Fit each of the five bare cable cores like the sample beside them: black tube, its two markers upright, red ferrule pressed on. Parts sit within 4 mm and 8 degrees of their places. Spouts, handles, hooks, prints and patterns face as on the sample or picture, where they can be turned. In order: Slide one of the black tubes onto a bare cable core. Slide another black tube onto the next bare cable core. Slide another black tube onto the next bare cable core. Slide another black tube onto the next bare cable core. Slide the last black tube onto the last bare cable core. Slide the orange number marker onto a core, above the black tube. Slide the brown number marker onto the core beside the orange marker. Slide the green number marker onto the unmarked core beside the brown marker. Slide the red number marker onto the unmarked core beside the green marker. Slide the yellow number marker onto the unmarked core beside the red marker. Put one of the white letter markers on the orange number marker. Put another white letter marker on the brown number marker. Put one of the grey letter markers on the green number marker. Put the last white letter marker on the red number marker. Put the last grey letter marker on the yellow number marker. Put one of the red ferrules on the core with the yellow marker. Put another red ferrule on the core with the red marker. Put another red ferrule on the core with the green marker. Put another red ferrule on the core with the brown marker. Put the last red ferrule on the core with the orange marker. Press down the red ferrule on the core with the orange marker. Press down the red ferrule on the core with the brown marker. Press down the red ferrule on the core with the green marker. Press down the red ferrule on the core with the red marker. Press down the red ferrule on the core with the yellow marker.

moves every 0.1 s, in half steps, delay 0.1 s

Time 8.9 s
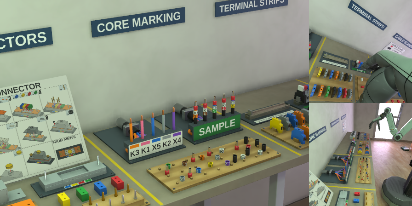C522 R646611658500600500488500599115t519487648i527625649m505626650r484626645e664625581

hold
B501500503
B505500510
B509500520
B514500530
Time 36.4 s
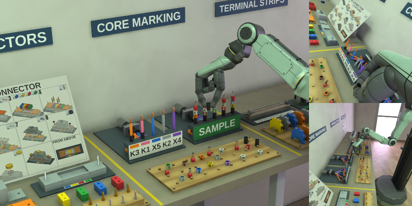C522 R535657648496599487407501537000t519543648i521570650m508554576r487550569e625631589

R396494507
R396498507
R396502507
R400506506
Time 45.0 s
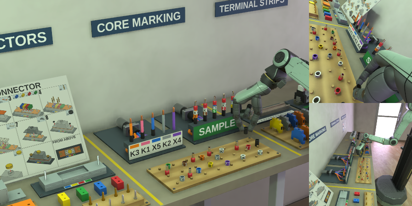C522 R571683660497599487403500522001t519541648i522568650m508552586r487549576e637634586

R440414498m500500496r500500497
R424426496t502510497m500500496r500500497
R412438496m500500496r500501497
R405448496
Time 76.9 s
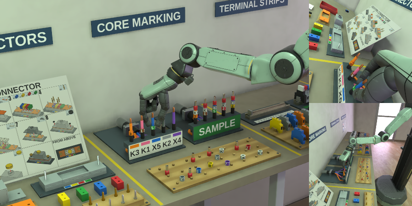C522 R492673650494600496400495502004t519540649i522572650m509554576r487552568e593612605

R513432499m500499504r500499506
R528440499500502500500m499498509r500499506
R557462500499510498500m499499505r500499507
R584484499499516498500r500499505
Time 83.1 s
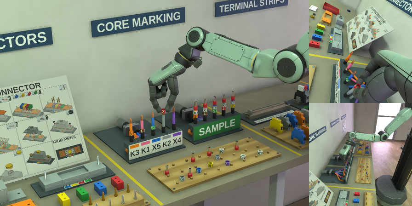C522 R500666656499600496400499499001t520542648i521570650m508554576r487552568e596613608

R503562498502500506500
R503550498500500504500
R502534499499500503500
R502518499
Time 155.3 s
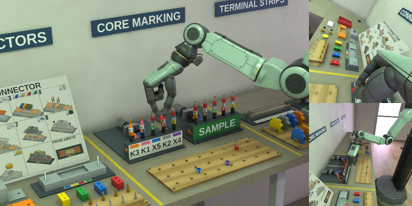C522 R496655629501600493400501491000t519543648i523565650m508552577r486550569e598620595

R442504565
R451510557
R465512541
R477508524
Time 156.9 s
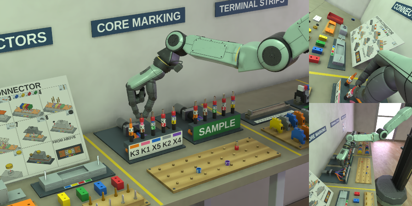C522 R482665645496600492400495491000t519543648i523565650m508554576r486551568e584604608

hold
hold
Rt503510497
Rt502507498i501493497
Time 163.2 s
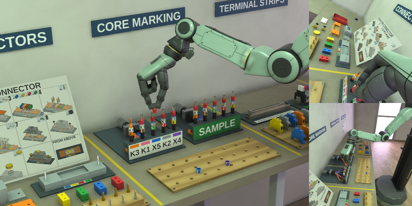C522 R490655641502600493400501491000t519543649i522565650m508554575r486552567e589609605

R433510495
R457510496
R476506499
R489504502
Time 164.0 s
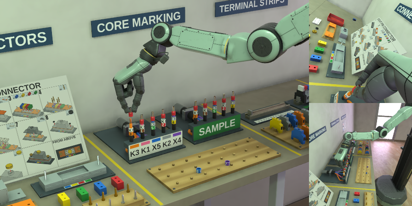C522 R473657639501600493400500491000t519543649i522565650m508554575r486552567e576596607

R501508502499500506500
R501518502496500509500
R501530502
R499536503
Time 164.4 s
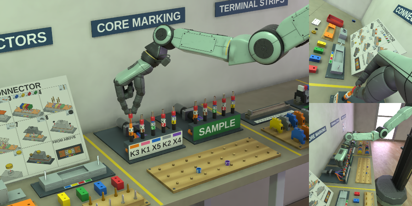C522 R473659639497600492400497491000t519543649i522565650m508554575r486552567e578598607

R500532500
R500524500
hold
hold
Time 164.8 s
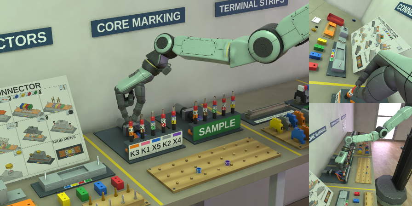C522 R473666640497600491401496491000t519543649i522565650m508554575r486552567e577597608

hold
hold
R500502500t501505498i500495498
Rt499500500i500499500
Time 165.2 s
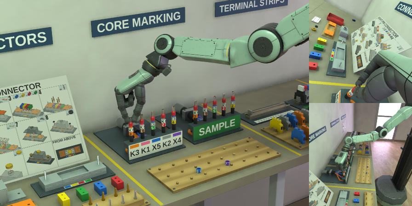C522 R473666640497600492401496491000t519543649i522565650m508554575r486552567e577597608

R500502500t500499500i500501500
hold
Rt500499500i500501500
R500500500i500501500
R500490500t500495500i499505500m500500501r500500501
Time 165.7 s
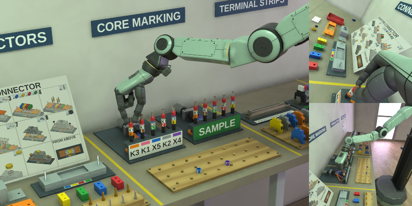C522 R473666640497600492401496491000t519541649i522567651m508554575r486552567e577597608

R502480499t501492500i499510499m500500502r500498505
R502474499500502500500t501492500i499511500m500499508r500499506
R500472500500506500500t500496500i499507500m500497508r500499506
R500478500502516499500m500499509r500499506
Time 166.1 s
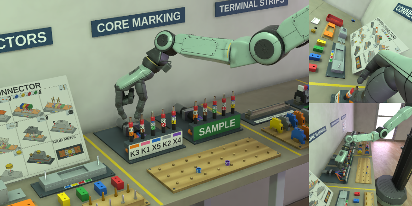C522 R473662640496600492400496492012t520533649i521577650m508553580r486551572e578598607

R502490499504526495500t500501500m499501505r500499505
R501496497504532495500m499502504r500498505
R499492498505534497500m500500503
R500494500507534496500m500500502
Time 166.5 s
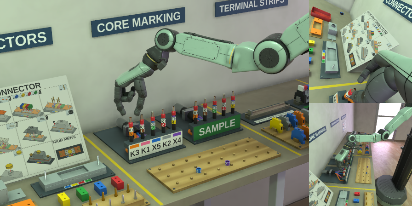C522 R473659639498600495401498513013t519534649i521578650m508553587r486549579e580603603

R500494500507532496500m500500502
R500496500505530497500m500500501
R503498501505526497500
R503500501503514498500
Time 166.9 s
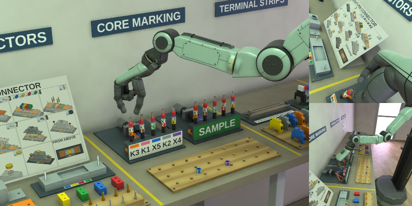C522 R474658640499600499407500536012t519534649i521578650m508552590r486548580e581607597

hold
hold
R500500500500500500500i500501500
Rt518508500i500509501m500501503r500500502
Rt547528490i499543497m498514538r500499519
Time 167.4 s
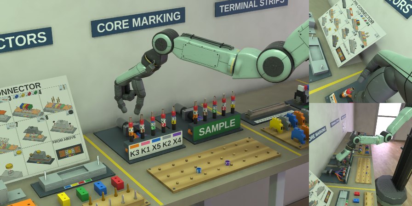C522 R474658640500600500408500540012t520534649i521579650m508552590r486548580e581607596

Rt559550472i506571483m495566561r496530556
Rt543565454i509577468m494617535r492591556
Rt505567447i510550471m500616493r492617521
Rt489544464i509523482r495597480
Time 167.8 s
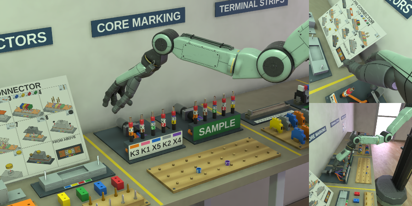C522 R474658640500600500408500540038t586591615i527657630m502640649r480603645e581607596

Rt491516486i506503497m503515489r500535483
Rt500497503i500490510m501491507r500507494
Rt498481513i490454530m499445525r501472517
Rt485467516i489415531m500395502r504415512
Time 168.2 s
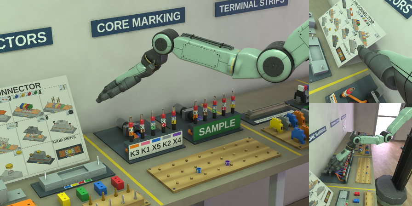C522 R474658640500600500408500540024t575615596i530655633m505662639r478661628e581607596

Rt469454509i493406517m502391458r508388471
Rt461451495i499438502m503431446r507415440
Rt471464492i501473496
Rt484481493m501496490
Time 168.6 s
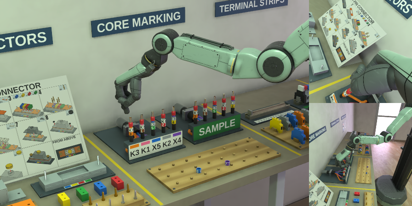C522 R474658640500600500408500540000t541567602i522566651m507554600r486549593e581607596

Rt492496495i500497499m500499493r500500493
Rt496497498i501495499m500500494
R500506500t497497499i501495499m500500495
R499512498i501495499
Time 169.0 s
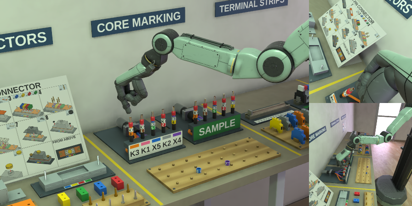C522 R474658640500600500408500540000t528555596i523561650m508553591r486548580e581607596

R499518498i500498499
R500522500
R500526500
R500526500i500499500
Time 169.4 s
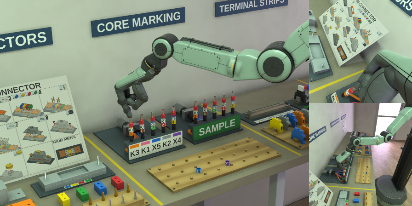C522 R473662640499600500408499540000t527553596i523556648m508552590r486548580e581607596

R503536498i500501501
R506542498i500501501
R508546497i499505502
R507544496i499507502
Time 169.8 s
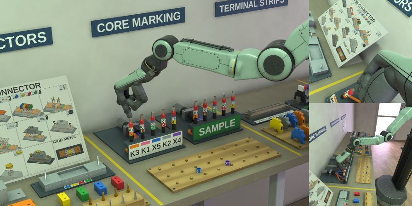C522 R473662640498600501408497540000t527552597i524552647m508552590r486548580e581606596

R508528495
R508512495
R506496498i499506502
R507482503i499507502
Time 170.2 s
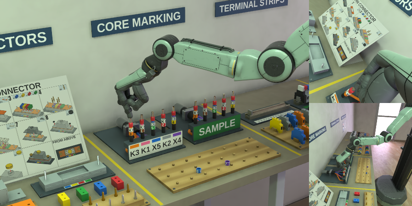C522 R474662640499600500408499540000t527552597i524556648m508552590r486548580e581607596

R519476512i498507502
R533480519i499502501
R540496522i500499500
R536510523
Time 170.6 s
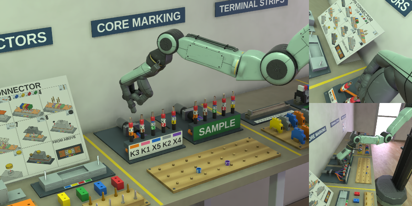C522 R479658643500600500408500540000t527553596i523560650m508552590r486548580e584609596

R521518515
R508522505
R500524500
R500526500
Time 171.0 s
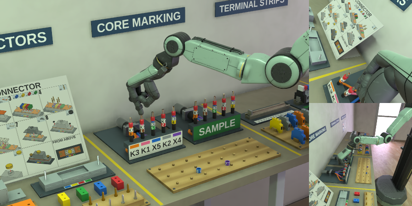C522 R482662646499600500408499540000t527553596i523556649m508552590r486548580e588612597

R503534498
R503542498
R503546498i499504501
R505542497
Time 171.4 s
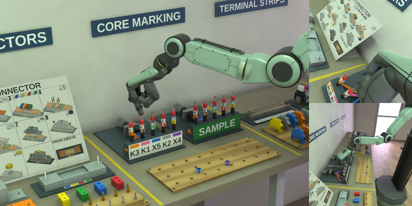C522 R482662646498600501408497540000t527552597i524553647m508552590r486548580e588612597

R507528496i499505502
R505512497
R504496500i499505502
R508484502i499506502
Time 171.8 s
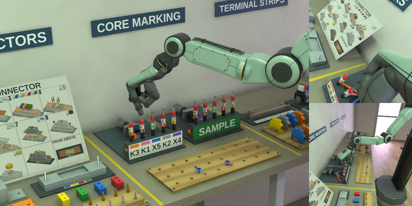C522 R482662646499600500408499540000t527553597i523556648m508552590r486548580e588612597

R521476511
R532480517i500501500
R537496521i500497499
R536510523
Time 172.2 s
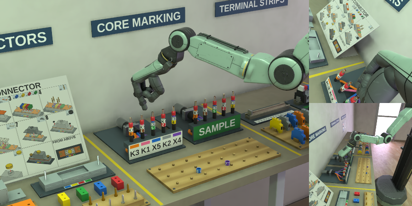C522 R488658648500600500408499540000t527553596i523560650m508552590r486548580e590614598

R521518515
R508522505i500499500
R500524500
R500526500
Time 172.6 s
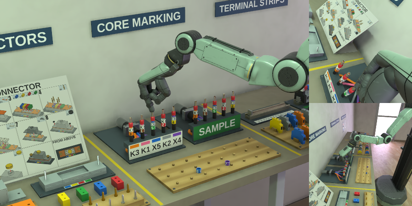C522 R491662651500600500408500540000t527553596i523557649m508552590r486548580e594616598

R502534499
R503542498i499503501
R503544498
hold
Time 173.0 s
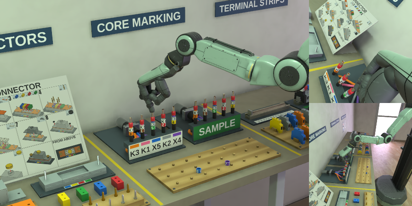C522 R491662652498600501408497540000t527552597i524553647m508552590r486548580e593615598

R507528496i499507502
R507512496i499508503
R506496498i499508502
R508482502
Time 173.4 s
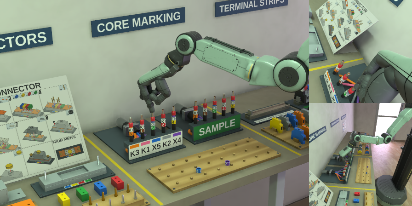C522 R492662651499600500408499540000t527552597i524556649m508552590r486548580e594616598

R518476510i499506502
R531482519i499502501
R538496523i499500500
R536510523i500497499
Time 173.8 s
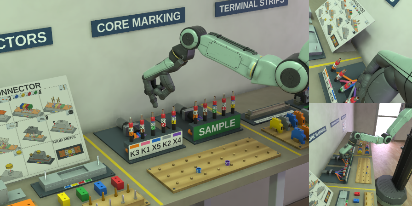C522 R497658654500600500408500540000t527553596i523561650m508552590r486548580e596617599

R520518513
R506520506
R502524499
R502528499
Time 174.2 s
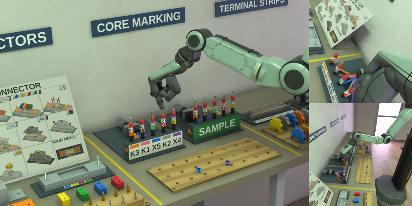C522 R500662657499600500408499540000t527553596i523557649m508552590r486548580e599618599

R503536498
R503542498
R505544497
Ri499505502
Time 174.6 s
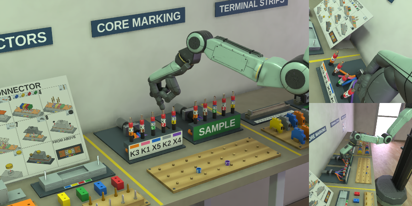C522 R499662657498600501408497540000t527553596i524553647m508552590r486548580e599618599

R508528495i499508503
R508512495i499507503
R506496498i499508502
R508484502
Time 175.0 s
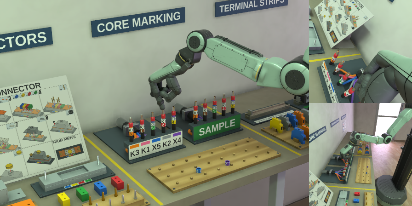C522 R500662657499600500408499540000t527553596i523557649m508552590r486548580e599618599

R519478512
R531480519i499502501
R538496523i500501500
R536510523i500499500
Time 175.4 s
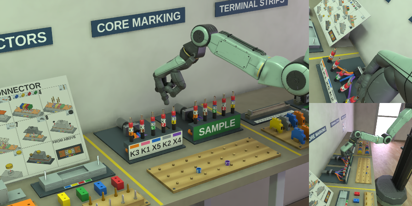C522 R505658659500600500408500540000t527553596i523559649m508552590r486548580e601619600

R521518515
R508520505
R502524499
R501526497i500499500
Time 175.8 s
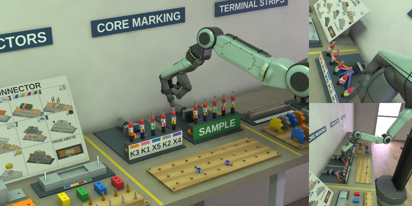C522 R509662662499600500408499540000t527553596i523557649m508552590r486548580e604621600

R503536498
R503542498i500503501
R503544498i499504501
Ri499504501
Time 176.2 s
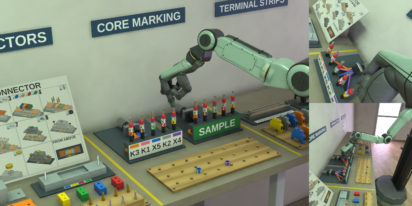C522 R509662663498600501408497540000t527552597i524553647m508552590r486548580e604620600

R504528495
R505510497
R503492498i499505502
R502472499i499505502
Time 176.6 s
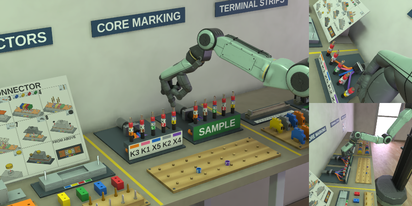C522 R509662662499600500408499540000t527552597i524555648m508552590r486548580e604621600

R501462497
R501466497i500501500
R502484499i500499500
hold
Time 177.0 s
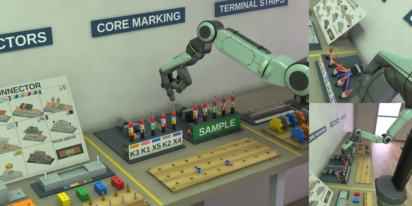C522 R510656662500600500408500540000t527553596i523559649m508552590r486548580e603620601

Ri500499500
R498500501
R500496500
R502490496
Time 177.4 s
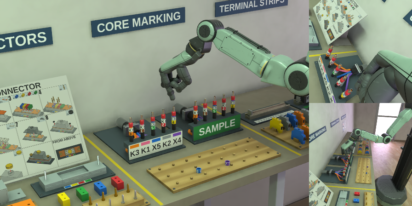C522 R509656662500600500408500540000t527553596i523558649m508552590r486548580e603620601

R506480491
R517470475
R533464455
R549466436
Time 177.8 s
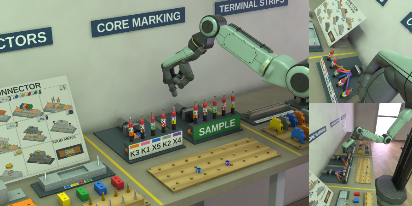C522 R512650658500600500408500540000t527553596i523558649m508552590r486548580e604621600

R556468424
R553476426
R546484438
R532492456
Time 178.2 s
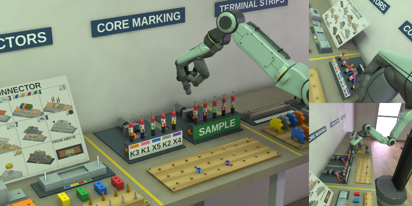C522 R524644643499600501408499540000t527553596i523558649m508552590r486548579e613628590

R519496474
R509500487
hold
hold
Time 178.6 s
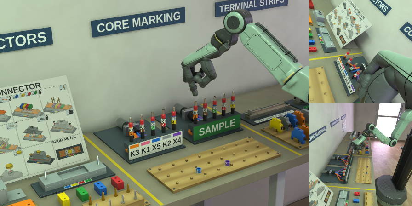C522 R527643638500600500408499540000t527553596i523558649m508552590r486548579e617630586

hold
Rt500500503i500503501m500500501
Rt499498520i498520504m500501513r500499506
Rt496479545i499542505m498512537r500501528
Rt493446548i502551501m497545554r498532559
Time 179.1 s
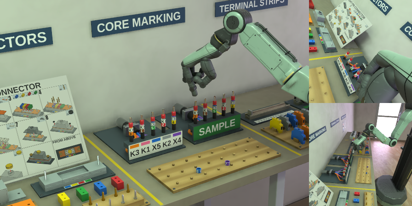C522 R527643638500600500408500540000t527553602i523563651m508552593r486548581e617630587

Rt494441531i504548497m498569545r497563558
Rt496454508i505532495m499561522r497574535
Rt499479498m501530503r500542510
Rm500511499r501519499
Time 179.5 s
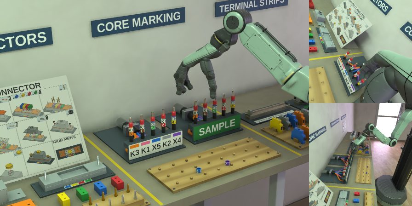C522 R527643638500600500408500540102t520495649i525618651m505615651r483603647e617630587

Rt500497499r501509498
hold
hold
hold
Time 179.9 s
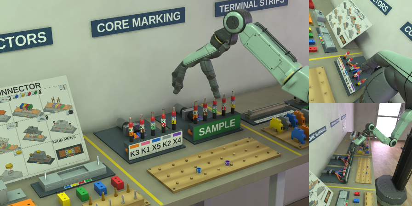C522 R527643638500600500408500540115t520487648i527623650m505625650r484625645e617630587

hold
hold
hold
hold
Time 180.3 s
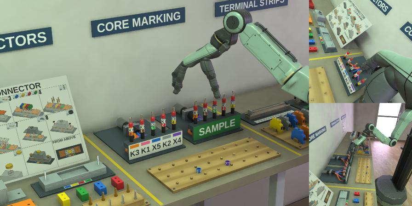C522 R527643638500600500408500540115t520487647i527623650m505625650r484626645e617630587

hold
hold
hold
hold
